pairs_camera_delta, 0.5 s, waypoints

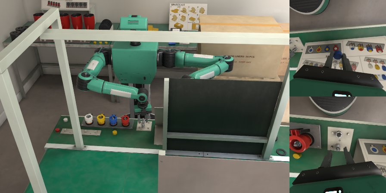R -12 163 1941, 1 83 55, 99 -10 13, 39. L 259 94 1914, -6 92 39, 94 18 -29, 28. Base. Camera 1293, -2 -83 -56

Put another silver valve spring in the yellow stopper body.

R: position x=+1 y=+19 z=+13 | L: position x=+0 y=+0 z=+0 grip=-28 | base forward=+0 left=+0 turn_left=+0.0
